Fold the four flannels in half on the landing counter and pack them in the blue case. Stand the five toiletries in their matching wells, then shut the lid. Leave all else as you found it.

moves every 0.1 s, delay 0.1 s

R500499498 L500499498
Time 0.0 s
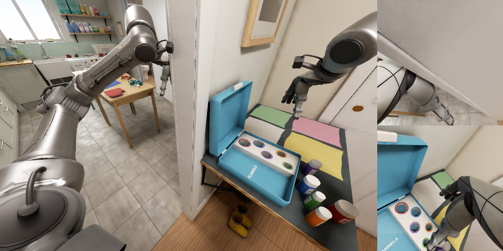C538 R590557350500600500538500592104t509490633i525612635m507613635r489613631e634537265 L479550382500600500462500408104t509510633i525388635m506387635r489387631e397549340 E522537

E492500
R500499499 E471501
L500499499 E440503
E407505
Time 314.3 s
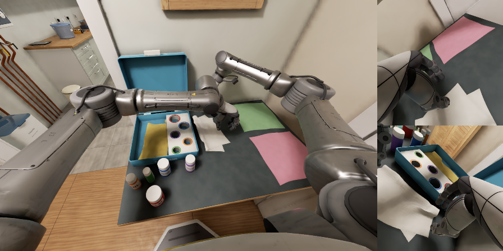C547 R521611392500600500409500458044t514521634i525580635m507581635r489581631e593559335 L541611350500600500401500483041t514478634i525420636m507421636r489420632e432557321 E488546

hold
hold
R499501498500499500500 L499501499500499500500
R499503498 L499504498500498500500
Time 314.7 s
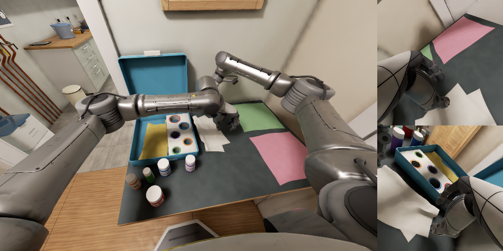C547 R521611392500600500409500458044t514521634i525580635m507581635r489581631e592559335 L541611350500600500401500483041t514478634i525420636m507421636r489420632e432563320 E488546

R498507498500499500500 L499507498501496500500
R498509497500498501500 L499509497501495500500
R498511496500497501500 L499511497500494500500
R498513496500497501500 L500513497500493501500
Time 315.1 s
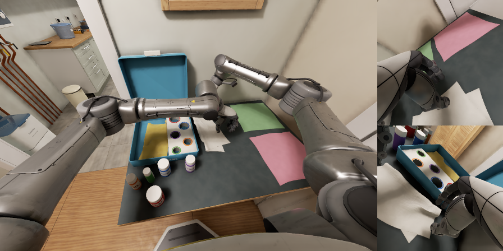C547 R520615391499600499410499456044t514521634i525580635m507581635r489581631e592561335 L541615350500600500403500477041t514478634i525420636m507421636r489420632e432565320 E488546

R498514497499497501500 L499515497500493501500
R498514497499497501500 L499514497500493500500
R498513498500498501500 L499514498500494500500
R499513498500498501500 L499514498500495500500
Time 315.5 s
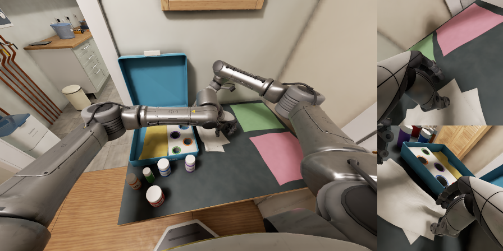C547 R520622390498600498412497452044t514521634i525580635m507581635r489581631e590565335 L541621349499600500406499467041t514478634i525420636m507421636r489420632e432570319 E488546

R499513498e493506502 L499514498
R498514498e494506501 L499514498
R498512499e494506501 L499512499
R499510499 L499510499
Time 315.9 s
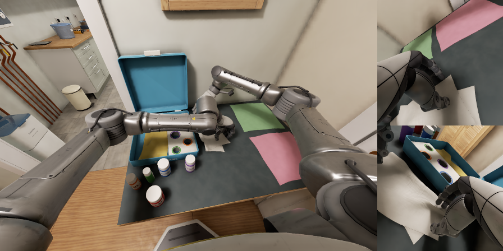C547 R519628390497600498413496451044t514521634i525580635m507581635r489581631e589568335 L541628349499600500407499464041t514478634i525420636m507421636r489420632e432575318 E488546

R500507498 L499508499
R500504498 L499505498
R499501499
R499500499
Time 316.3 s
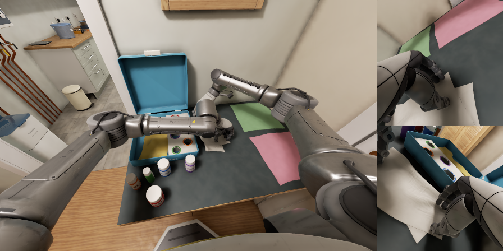C547 R519631390497600498413496451043t514521634i525580635m507581635r489581631e588569335 L540631349499600500407499464041t514478634i525420636m507421636r489420632e432577317 E488546

L499499499
hold
hold
L500500499
R499500498 L500501499
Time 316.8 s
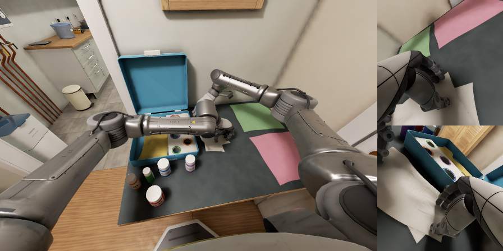C547 R519631390497600498413496451043t514521634i525580635m507581635r489581631e588570335 L541631349499600500407499464041t514478634i525420636m507421636r489420632e432577317 E488546

R499502498 L499502499
R499503499 L499503499
R499503499 L499503499
R499503498 L499504498
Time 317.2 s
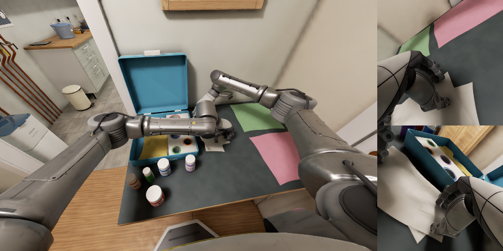C547 R519632390497600498413497451043t514521634i525580635m507581635r489581631e588570335 L541632350499600500407499464041t514478634i525421636m507421635r489420632e432578317 E488546

R499503499
L499504499500500501500m499499500
R500504499
L499503499i499500500
R499503499 Lt500500499
Li500499500
hold
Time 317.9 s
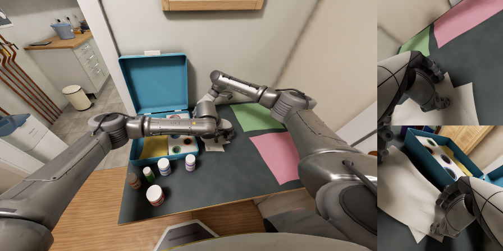C547 R519632391498600499413497451043t514521634i525580635m507581635r489581631e588570336 L541632350499600500407500464042t514479634i525421635m506421635r489420632e432578317 E488546

Lt500499500m501499500
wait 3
R499502499500500500500
L498503499500500500500
R500503499500499500500
L498503499500499500500m500499501
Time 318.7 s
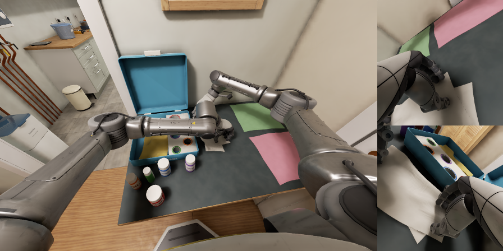C547 R519632391498600499413498451044t514521634i525580635m507581635r489581631e588570336 L541632350500600501407500464042t514478634i525420635m507420635r489420632e432579317 E488546

R499503499500500500500 L499503499
L499503499500500500500t500500501
hold
hold
